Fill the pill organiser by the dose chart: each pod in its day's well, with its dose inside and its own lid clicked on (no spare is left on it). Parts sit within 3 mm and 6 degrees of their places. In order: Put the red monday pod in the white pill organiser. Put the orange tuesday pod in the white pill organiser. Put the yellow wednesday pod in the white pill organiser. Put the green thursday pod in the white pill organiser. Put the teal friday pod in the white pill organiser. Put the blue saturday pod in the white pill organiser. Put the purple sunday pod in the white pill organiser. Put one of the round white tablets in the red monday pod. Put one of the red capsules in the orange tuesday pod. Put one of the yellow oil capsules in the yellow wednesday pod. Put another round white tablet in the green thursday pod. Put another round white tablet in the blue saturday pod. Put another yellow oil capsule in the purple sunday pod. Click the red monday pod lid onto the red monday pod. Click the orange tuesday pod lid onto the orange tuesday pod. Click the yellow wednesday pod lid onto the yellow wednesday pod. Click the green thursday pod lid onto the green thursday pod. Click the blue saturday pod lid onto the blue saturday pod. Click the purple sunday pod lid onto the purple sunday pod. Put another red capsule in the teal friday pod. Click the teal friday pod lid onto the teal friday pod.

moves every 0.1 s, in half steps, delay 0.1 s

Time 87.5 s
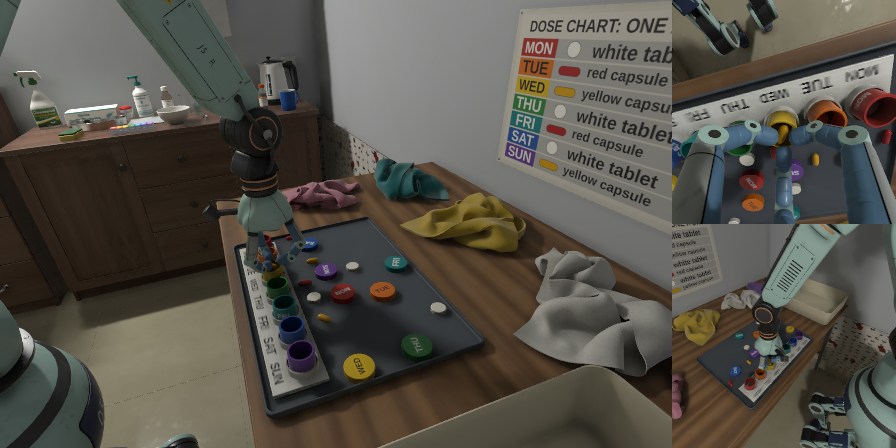C529 R465598392500600500543500590016t500483632i513508632m487508632e427463360

R551490511
R574494517
R588500520
R594502521m499501500
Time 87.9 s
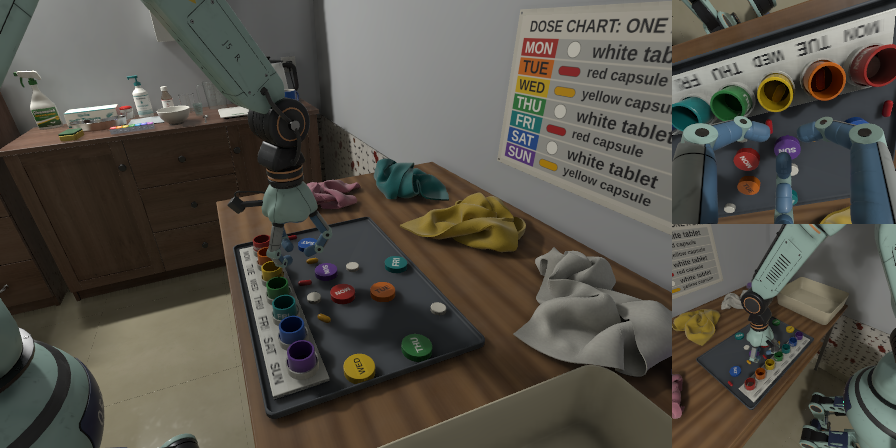C529 R477595395500600500543500590033t500475632i521512632m479512632e431466361

R594506521
R588510520
R569522516
R544530511
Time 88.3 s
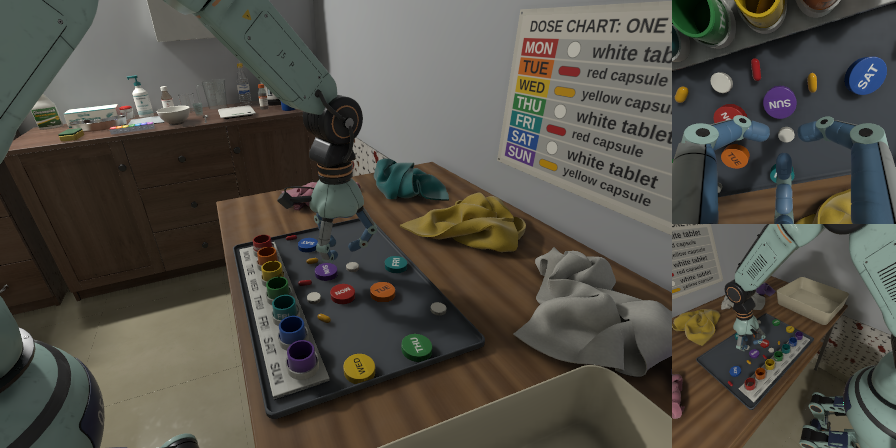C529 R498598399499600499543501590034t500474632i522512632m478513632e444477365

R521528505
R506522501
R500512500
hold
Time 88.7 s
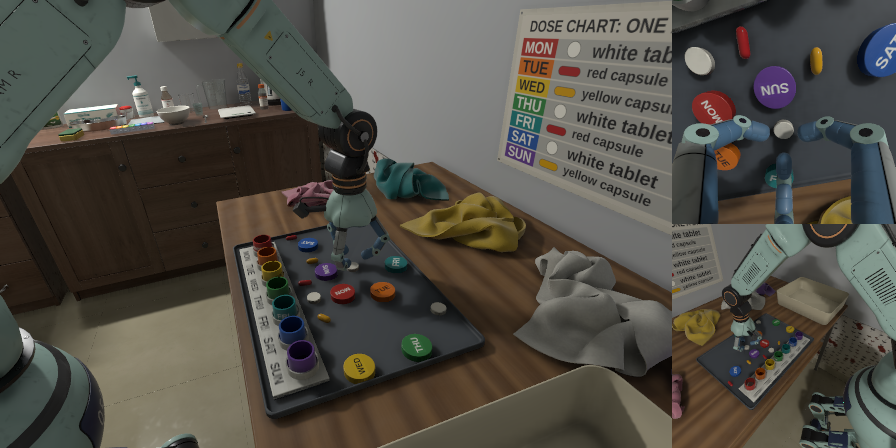C529 R501603400499600500543501590034t500474632i522512632m478513632e447481366

hold
hold
R500508500
R500518500
R500520500
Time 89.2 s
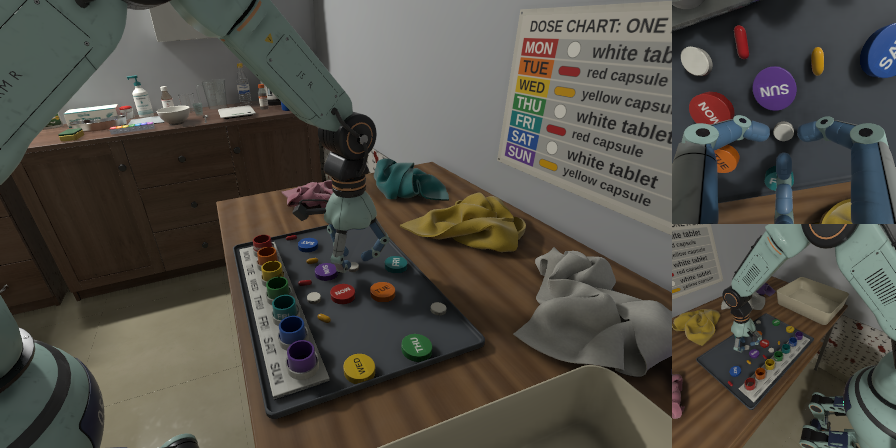C529 R501604400500600500543500590034t500474632i522512632m478513632e447481367

R500516500
R500512500
R500506500
R500504500
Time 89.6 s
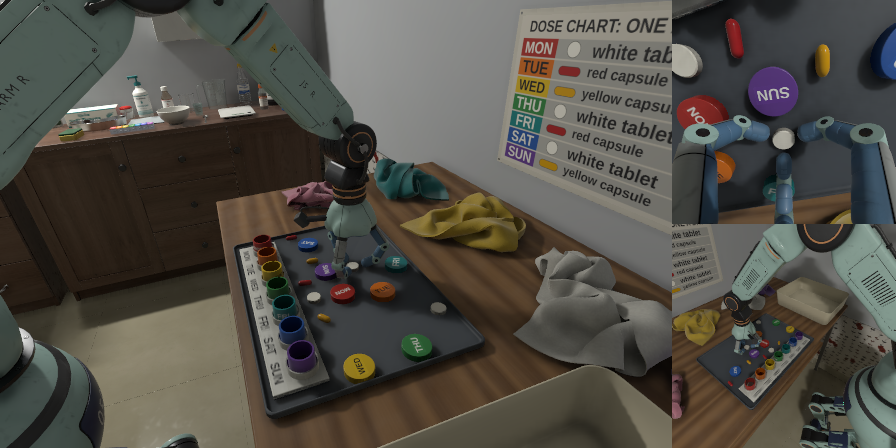C529 R501608400500600500543500590034t500474632i522512632m478513632e449483367

hold
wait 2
Rt500505500i496498500m504498500
hold
Rt500505500i496498500m504498500
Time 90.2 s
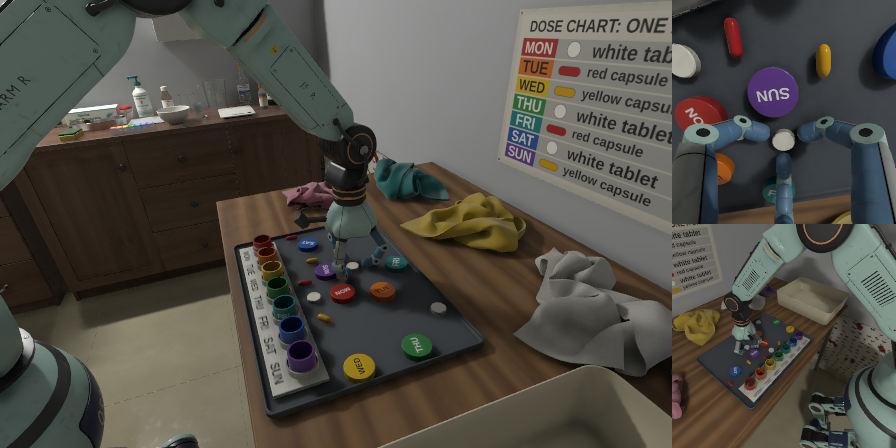C529 R501608400500600500543500590033t500475632i521512632m479512632e449484368

Rt500503500i496498500m504497500
Rt500503500i496498500m504497500
Rt500503500i496498500m504498500
Rt500501500i500499500m501500500
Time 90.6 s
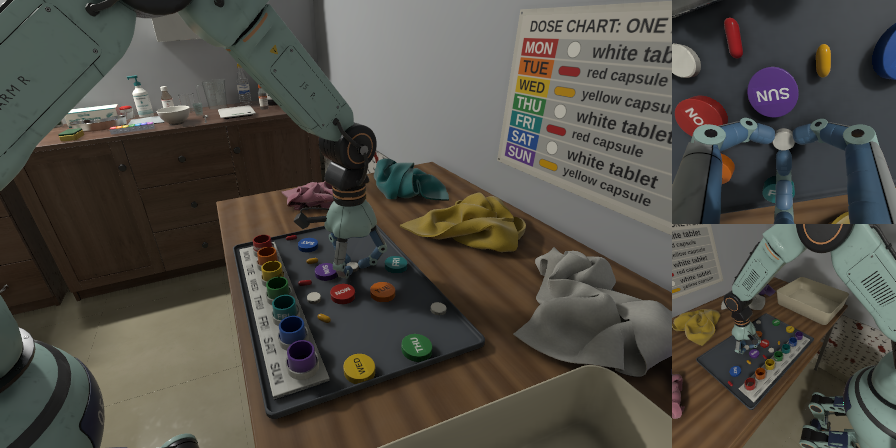C529 R501608400500600500543500590022t500481632i516509632m484509633e449484368

Rt500500499i498498498m503499498
R500500500t500502498i496497497m505497497
hold
R500494500t500503499i495498498
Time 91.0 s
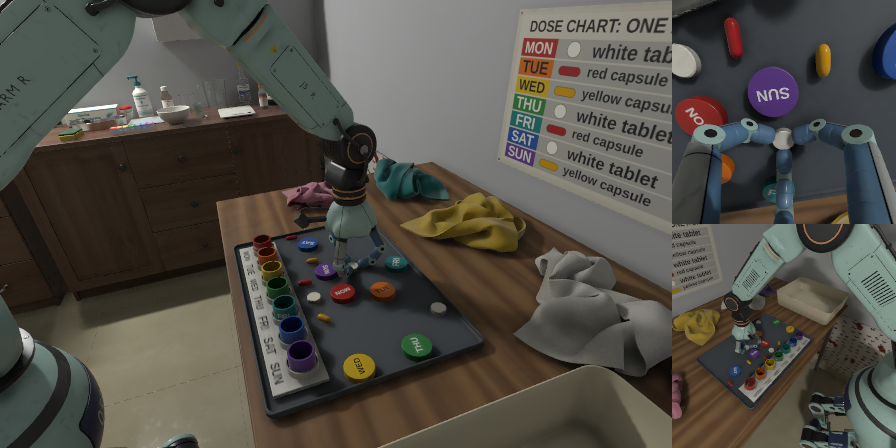C529 R501608400500600500543500590020t500481632i515508632m485509632e449484368

R500486500
R491472494
R477460484
R458460470
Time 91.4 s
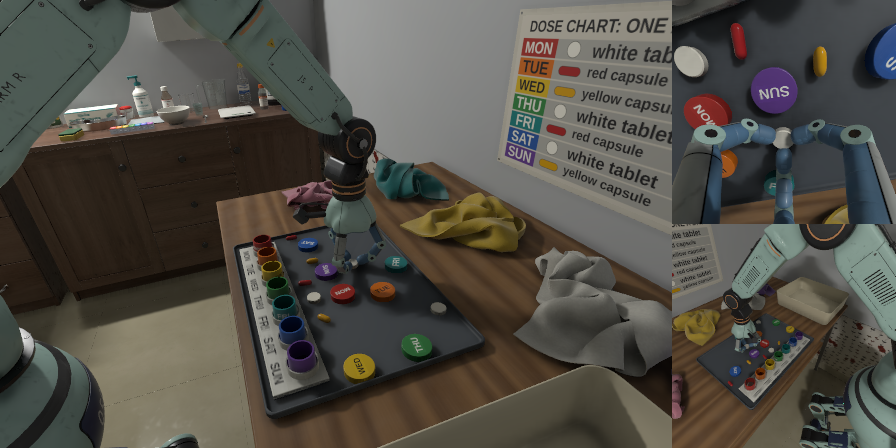C529 R501604400500600500543500590019t500481632i515508632m485508632e447481367

R442468460
R430476453
R426484451
R426490451
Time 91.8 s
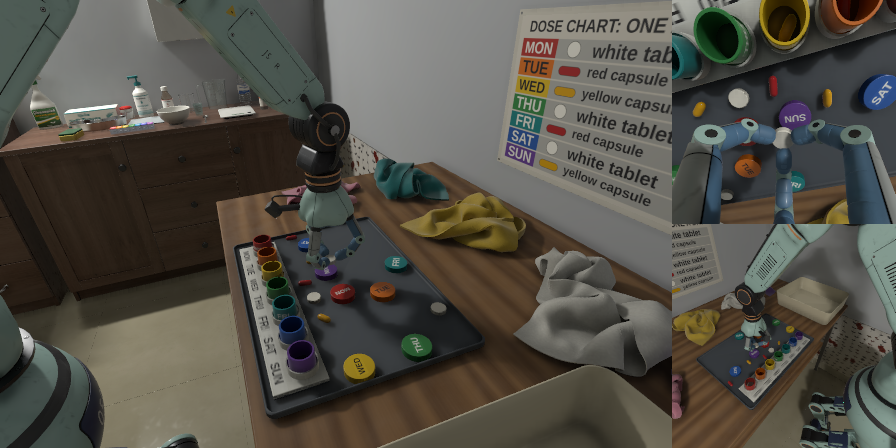C529 R489597392500600500543500590019t500481632i515509632m485508632e438470361

R427492453
R432494457
R444498463
R464504476
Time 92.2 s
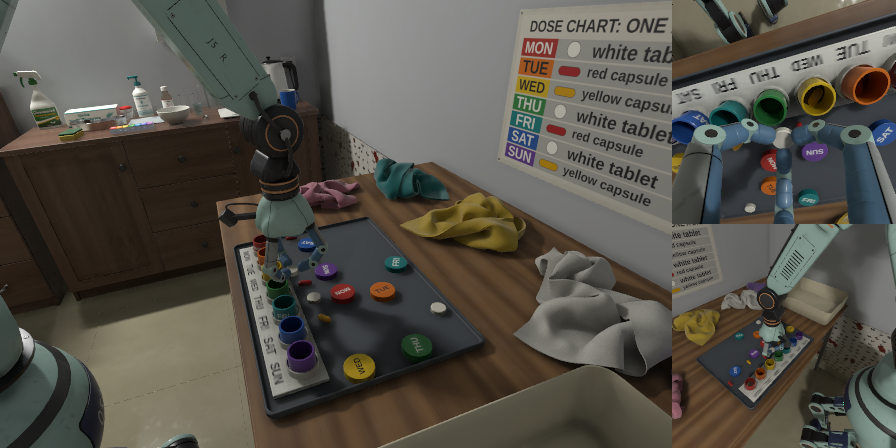C529 R473595382500600500543500590019t500481632i515509632m485508632e429462355

R485512488
R498512497
R500506500
hold
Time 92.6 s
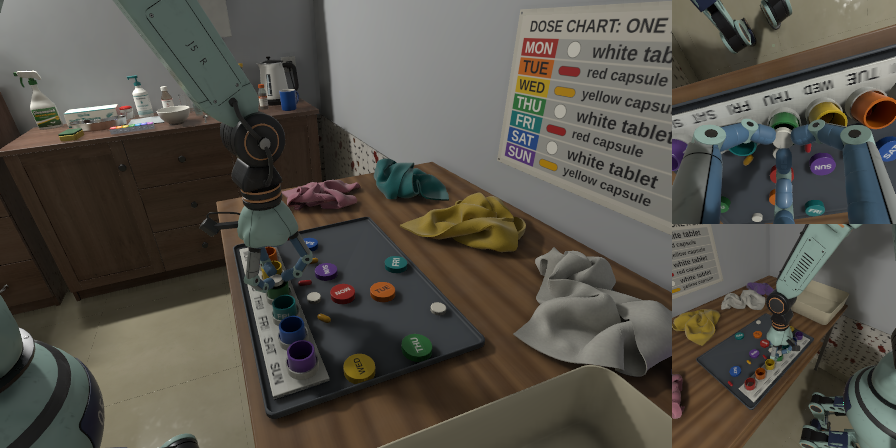C529 R468597378500600500543500590019t500481632i515509632m485508632e428461354

hold
R501502502
R502502503
hold
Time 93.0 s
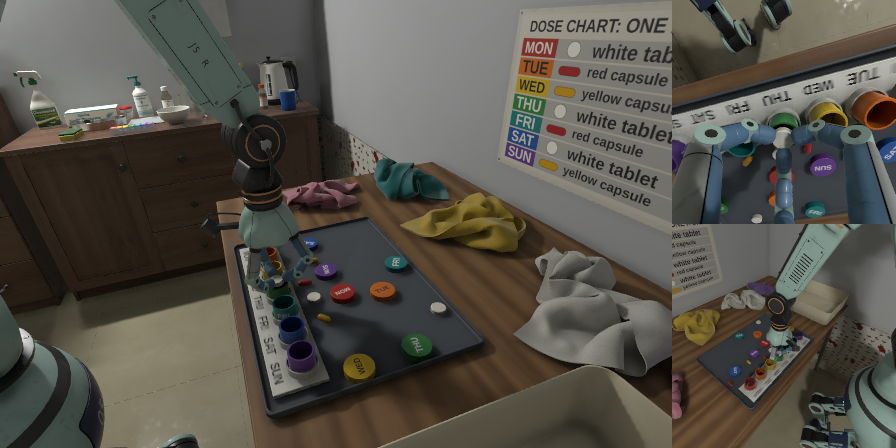C529 R468597379500600500543500590019t500481632i515509632m485508632e428461354

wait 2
Rt500502499i498499499m502498499
Rt500501500i499500500m501500500
Rt500498500i502501500m498501500
R503500498500502500500t500495500i504502500m496502500
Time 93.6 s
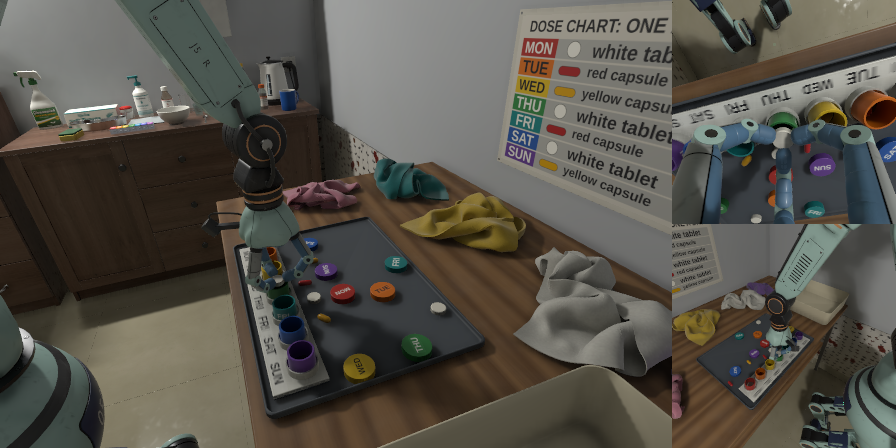C529 R468597379500600500543500590019t500481632i515509632m485508633e428462354

R515494497500514500500t500493500i507504500m493504500
R533490495500526500500
R562490492500532500500
R588496487500532500500
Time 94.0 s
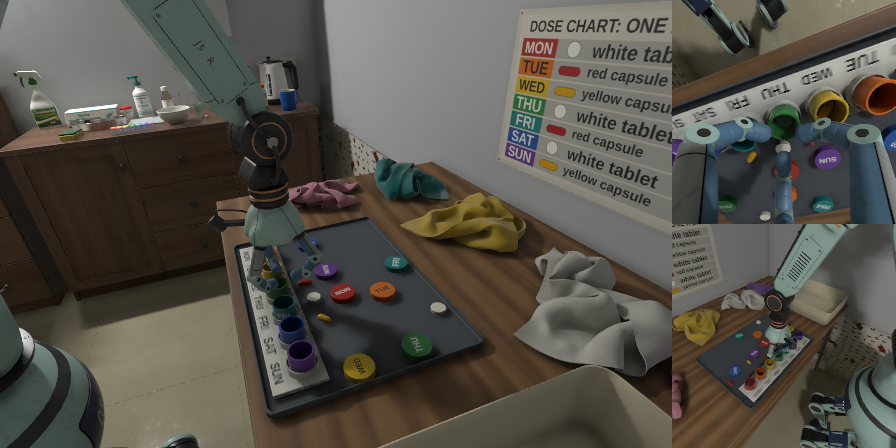C529 R472596378500600500551500586032t500475632i520512632m480511633e429462354

R601498485500532500500
R604500483500532500500
R609500482500532500500
R607502483499530498500
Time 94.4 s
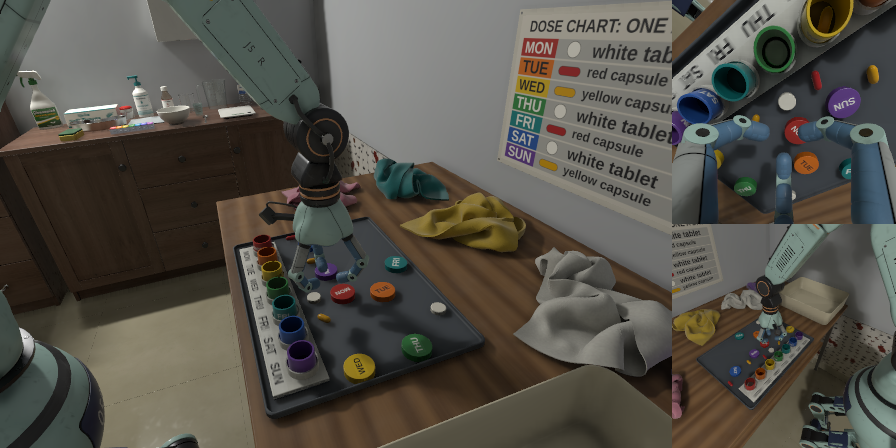C529 R493595375499600500571501570035t500474632i522513633m478512633e439468353

R609504482499530498500
R609504482499532498500
R607506483501532497500
R604512486501530497500
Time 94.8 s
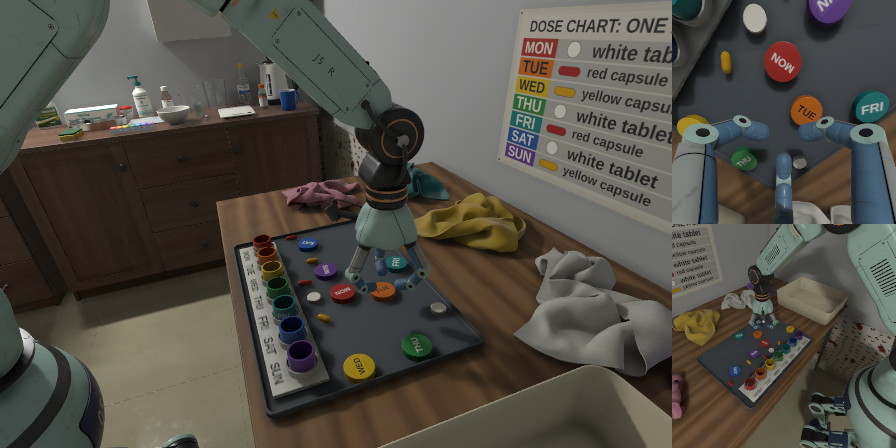C529 R516596370498600500586501551035t500474632i522513633m478512633e452479352

R581522489501524497500
R557528491499518498500
R528526495
R507522500
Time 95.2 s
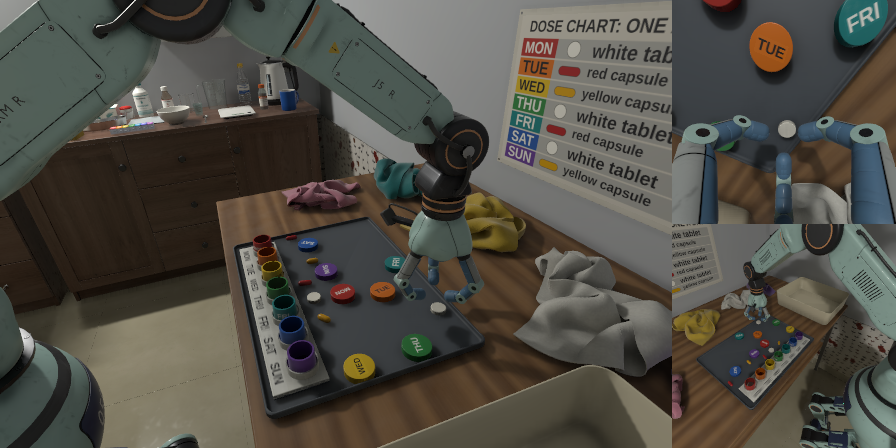C529 R534600367499600500594501534035t500474632i522513633m478512633e463492351

R500512500502500499500
hold
hold
hold
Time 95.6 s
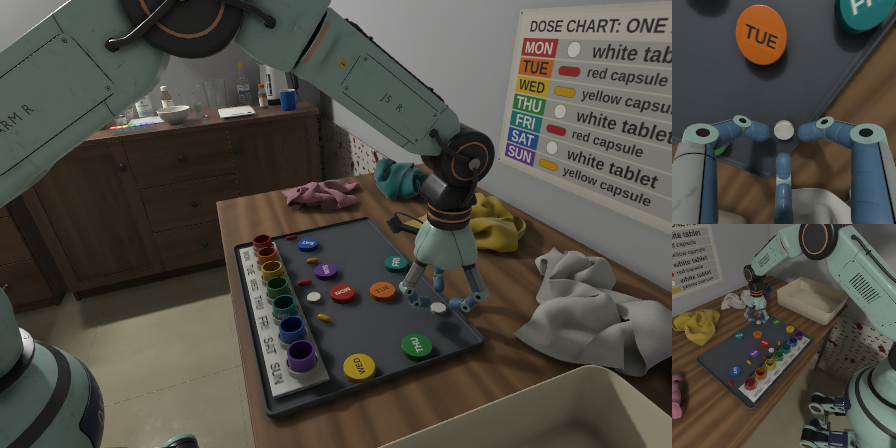C529 R535603367499600500594501533035t500474632i522513633m478512633e464494351

R498510501
R500518500499500498500
R500520500
R499516498
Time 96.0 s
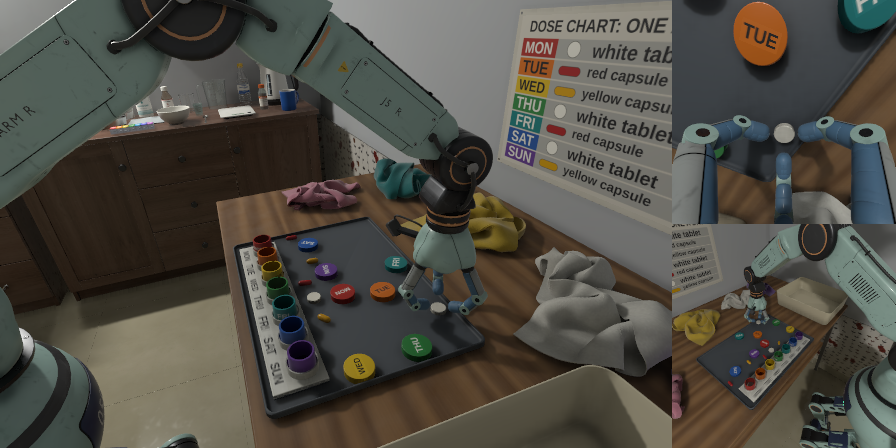C529 R535605367500600500594500533035t500474632i522513633m478512633e464494351

R499510498
R500506500
R500504500
hold
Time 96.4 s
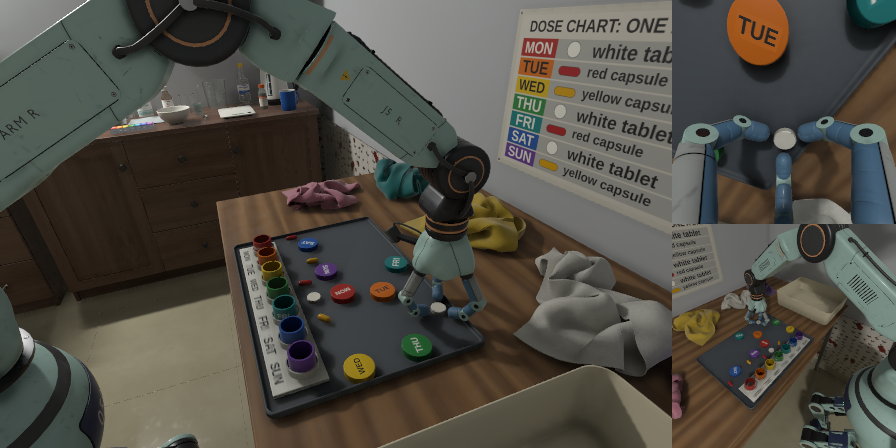C529 R535608367500600500594500534035t500474632i522513633m478512633e465496352

hold
hold
Rt500506500i496497500m505498500
hold
Rt500505500i496497500m505498500
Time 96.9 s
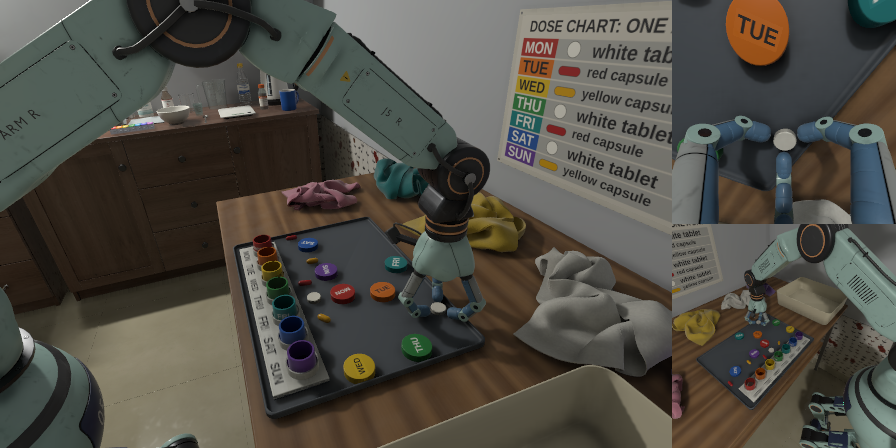C529 R535608367500600500594500534030t500477632i520512633m480512633e465496352

Rt500503500i496498500m504497500
Rt500503500i496498500m504497500
Rt500503500i496498500m504497500
Rt500499499i499500499m501499499
Rt500501498i497498497m504498497
